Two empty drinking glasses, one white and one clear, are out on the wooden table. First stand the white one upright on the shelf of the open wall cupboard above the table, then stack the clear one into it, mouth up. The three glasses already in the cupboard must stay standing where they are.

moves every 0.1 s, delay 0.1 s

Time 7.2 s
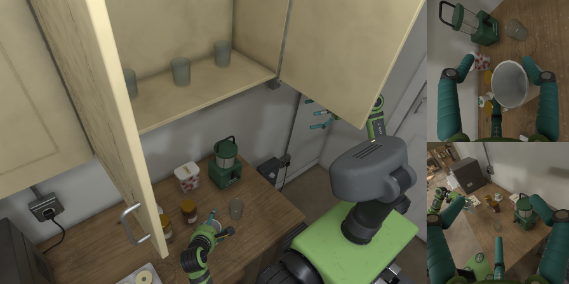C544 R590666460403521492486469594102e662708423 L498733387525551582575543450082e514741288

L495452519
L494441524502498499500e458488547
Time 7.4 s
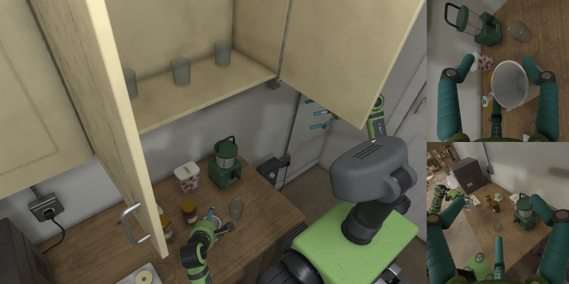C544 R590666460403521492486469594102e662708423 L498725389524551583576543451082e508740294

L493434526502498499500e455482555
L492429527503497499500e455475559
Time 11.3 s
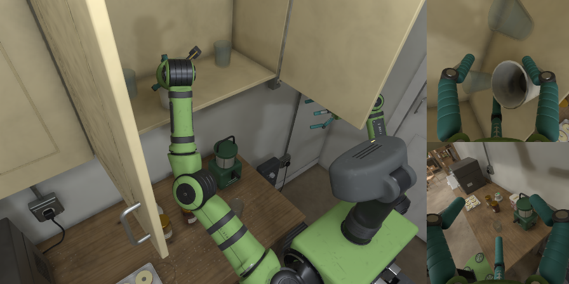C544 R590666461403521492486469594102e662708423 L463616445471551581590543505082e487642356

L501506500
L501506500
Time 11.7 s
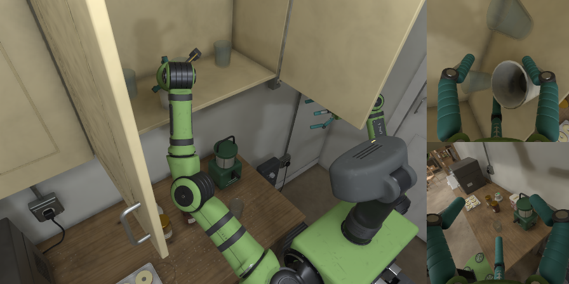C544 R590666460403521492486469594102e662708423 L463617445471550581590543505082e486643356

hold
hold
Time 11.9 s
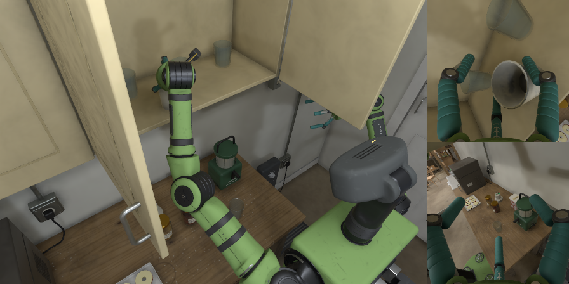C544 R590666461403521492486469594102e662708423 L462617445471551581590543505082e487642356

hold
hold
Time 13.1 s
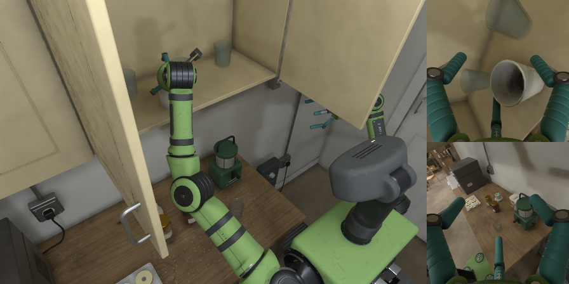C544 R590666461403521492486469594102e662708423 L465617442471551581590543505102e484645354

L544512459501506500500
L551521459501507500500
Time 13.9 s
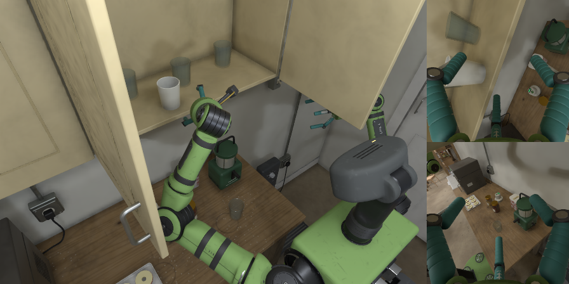C544 R590666460403521492486469594102e662708423 L492636424484547587589545492102e471668346

L524574502501512500500
L521574504501511500500
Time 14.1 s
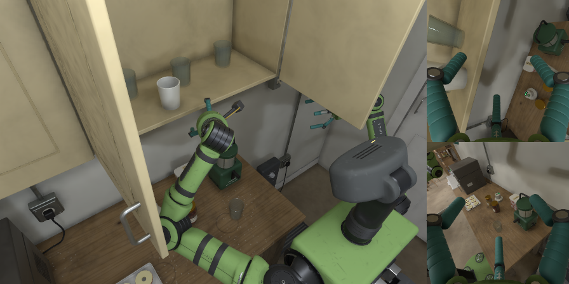C544 R590666460403521492486469594102e662708423 L496647424490546588588545487102e470678343

L519574505501510500500
L518574505501510500500
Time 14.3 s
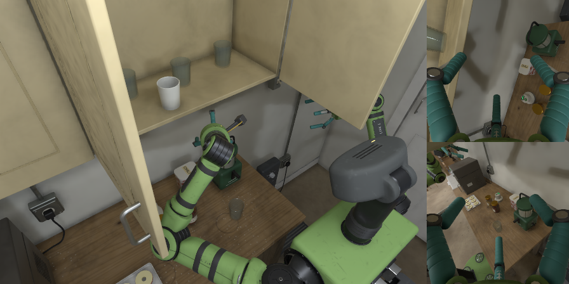C544 R590666461403521492486469594102e662708423 L499658425495545589588545482102e470687340

L517574505501509499500
L516575504501509499500
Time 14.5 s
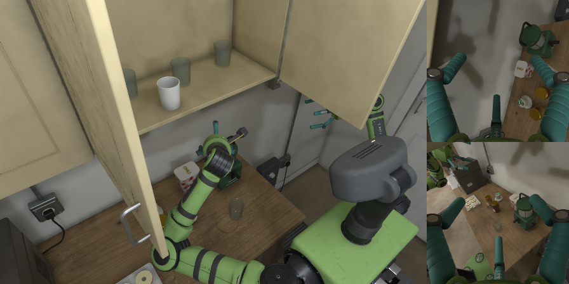C544 R590666461403521492486469594102e662708423 L501667426498545589587545479102e470691338

L517575503501508500500
L517575503501508500500
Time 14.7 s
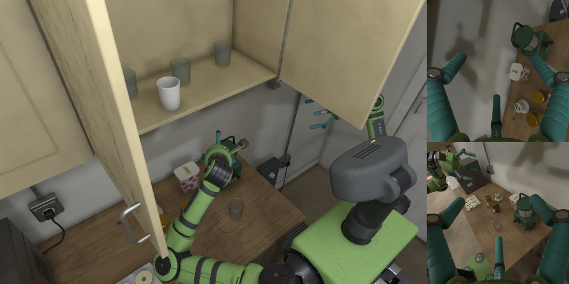C544 R590666461403521492486469594102e662708423 L504681427503544590586545474102e472703331

L519574502501508500500e517547469
L518574501501507500500e522547470
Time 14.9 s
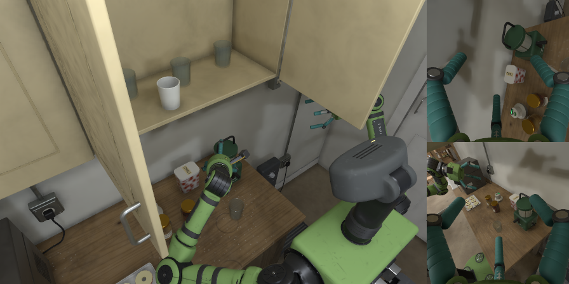C544 R590666461403521492486469594102e662708423 L507693427507544590584545471102e474710326

L518574500502507500500
L519574499502506500500
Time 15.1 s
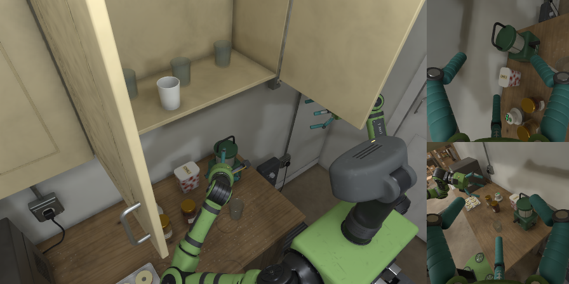C544 R590666461403521492486469594102e662708423 L510704427511543590583545468102e477717322

L519574498502506500500
L519574497502505499500
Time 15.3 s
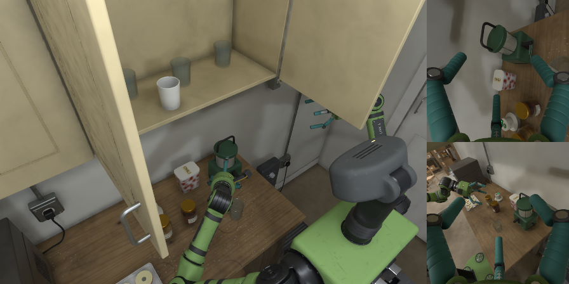C544 R590666461403521492486469594102e662708423 L512715428514542590582546466102e481722317

L519574497502505499500
L519573497502504499500
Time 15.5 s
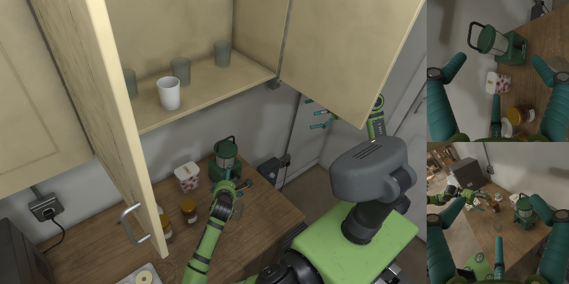C544 R590666460403521492486469594102e662708423 L515724427516542590581546464102e483724315

L519571497503504500500
L519567497503503500500
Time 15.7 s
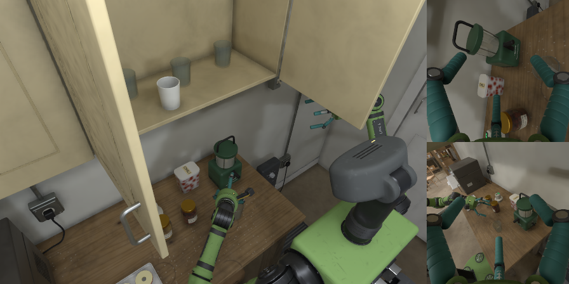C544 R590666460403521492486469594102e662708423 L518738427519540590581546463102e488730310

L516557499e526520490
L513545501e525518494
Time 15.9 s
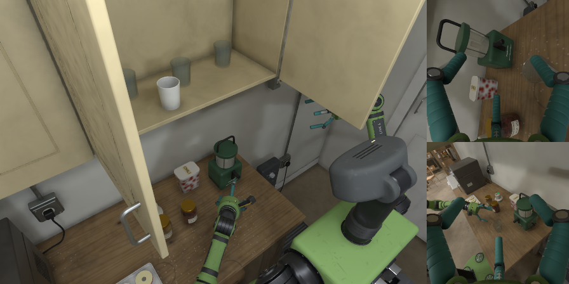C544 R590666461403521492486469594102e662708423 L521748427520538590580547462102e492733308

L508528502501501499500e519513498
L504515501e511507499
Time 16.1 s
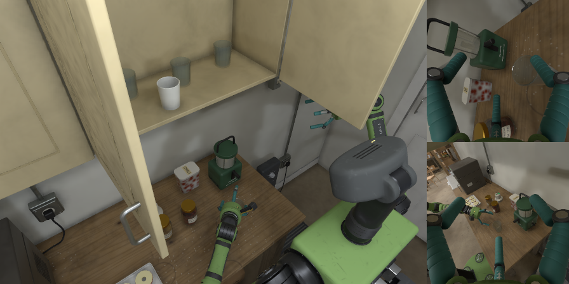C544 R590666460403521492486469594102e662708423 L523755427521538590580547462102e496736307

Le505503499
L500502500500500500500
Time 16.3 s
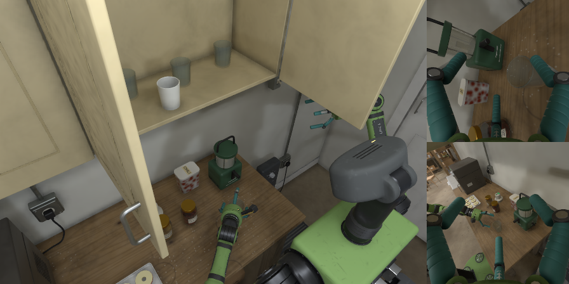C544 R590666461403521492486469594102e662708423 L524757427521537590580547462102e496736307

hold
hold
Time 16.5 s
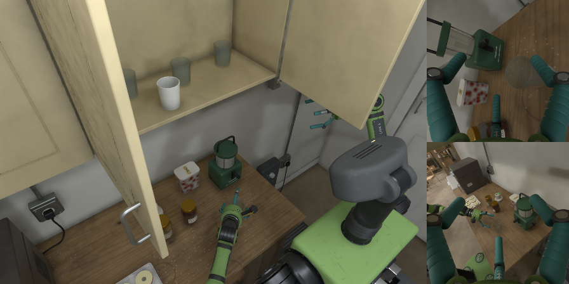C544 R590666461403521492486469594102e662708423 L524757427522537590580546462102e497736307

L502507505
L504515510e513507508
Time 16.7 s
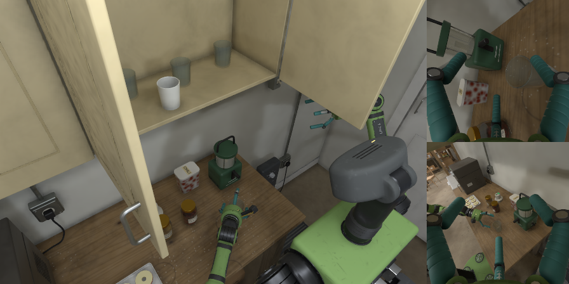C544 R590666460403521492486469594102e662708423 L524757427521537590580547462102e497736307

L506524516
L507530520
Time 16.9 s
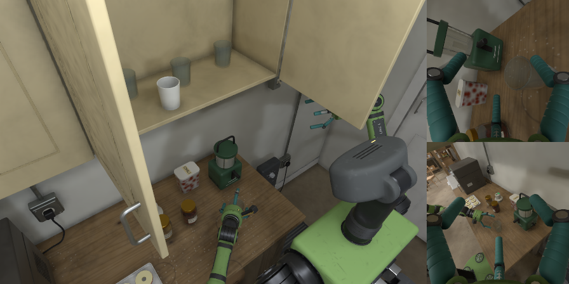C544 R590666460403521492486469594102e662708423 L524761429521537590580547462102e500738309

L506529520
L504524517
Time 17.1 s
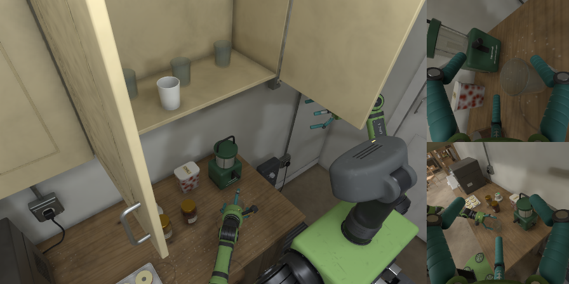C544 R590666460403521492486469594102e662708423 L526766433522537590580547462102e502739312

L502516511
hold
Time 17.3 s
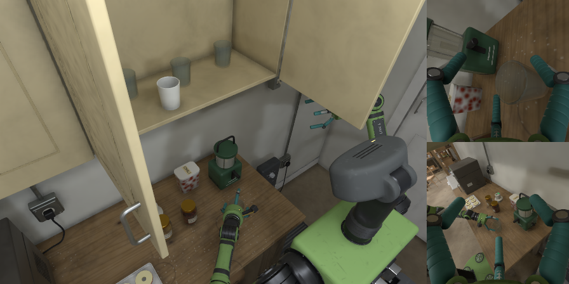C544 R590666461403521492486469594102e662708423 L526769435521537590580547462102e502739315

hold
L501501500500500500460
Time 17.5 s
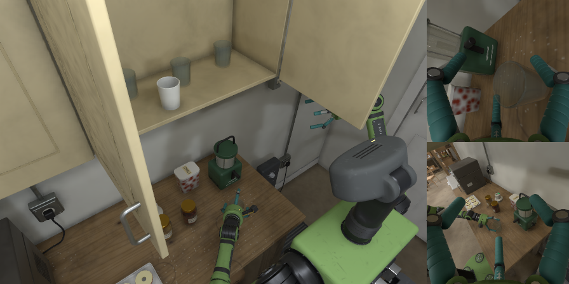C544 R590666461403521492486469594102e662708423 L526770435521537590580547462102e503739315

hold
L500500500
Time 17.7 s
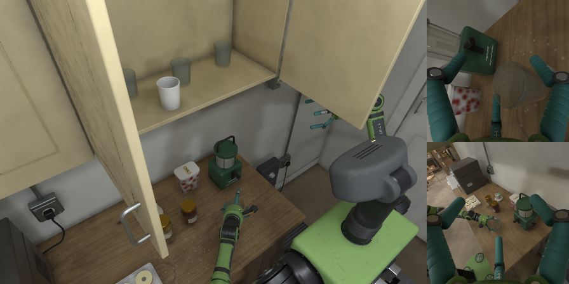C544 R590666460403521492486469594102e662708423 L526770435521537590580547462085e503739315

hold
hold
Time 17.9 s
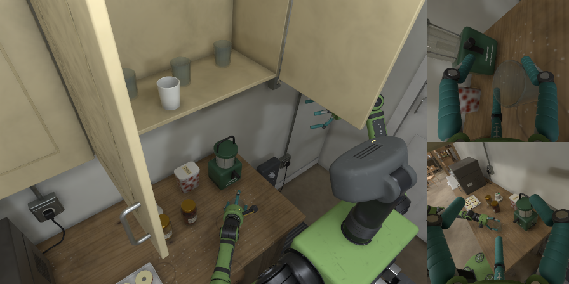C544 R590666461403521492486469594102e662708423 L526770435522537590580546462079e503739315

hold
L499491500
L497479500
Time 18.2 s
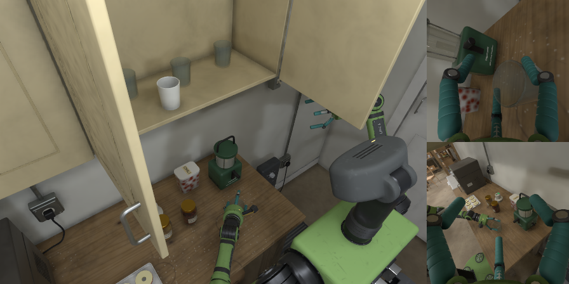C544 R590666461403521492486469594102e662708423 L526770435522537590580546462079e503739315

L495462501499500500500
L492449502
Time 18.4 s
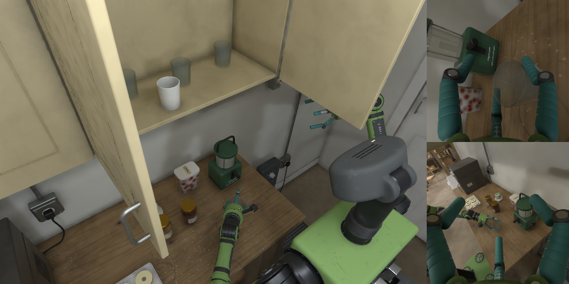C544 R590666461403521492486469594102e662708423 L526765435521538590580546462079e502739315

L488437502
L486431502500499500500
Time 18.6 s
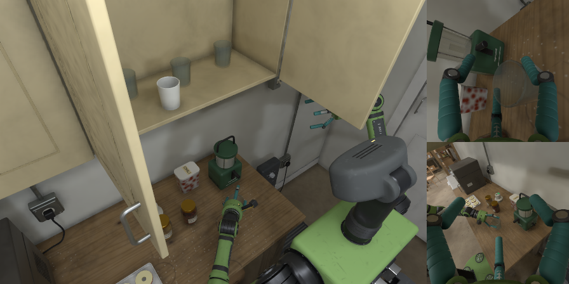C544 R590666461403521492486469594102e662708423 L524756436521538590580546461079e500738315

L485427502e479485512
L485425502500498500500e478483516
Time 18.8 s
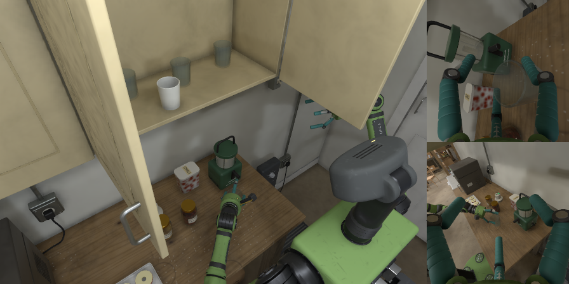C544 R590666461403521492486469594102e662708423 L522745436521539590580546462079e497736317

L485424501500498500500
L485424500500497500500
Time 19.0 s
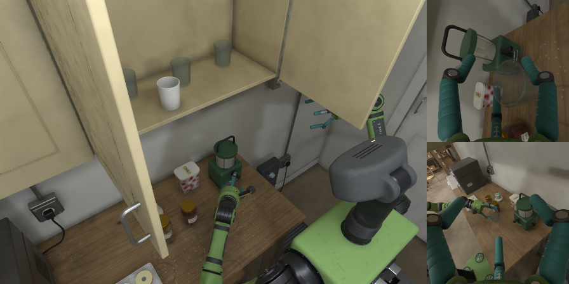C544 R590666461403521492486469594102e662708423 L520737436520539590580546462079e495734318

L486424498500497500500
L487424497501496500500
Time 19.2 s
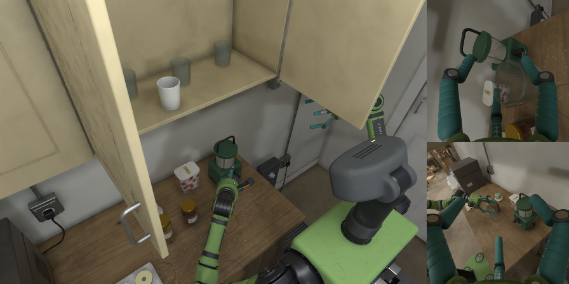C544 R590666461403521492486469594102e662708423 L517725436519539590581546463079e492731321

L487424496501496500500
L488424496501495500500
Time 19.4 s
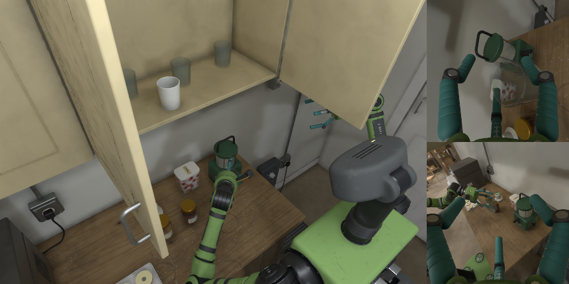C544 R590666461403521492486469594102e662708423 L515711436516538591582546466079e488726327

L488424495501495500500
L488424494501495500500
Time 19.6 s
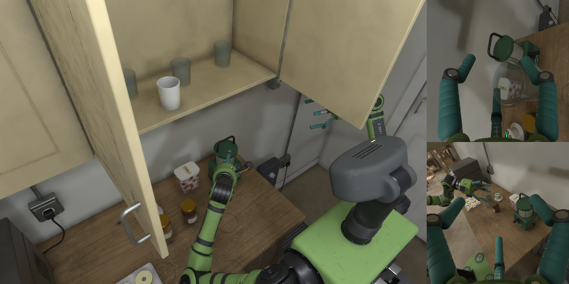C544 R590666461403521492486469594102e662708423 L513699435514538591583546468079e485721332

L488424493501494500500
L488424493501494500500
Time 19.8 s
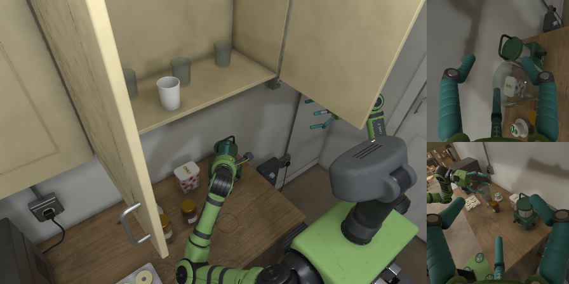C544 R590666461403521492486469594102e662708423 L511688434512538592584546470079e482715337

L488423492501494500500
L487424492501493500500
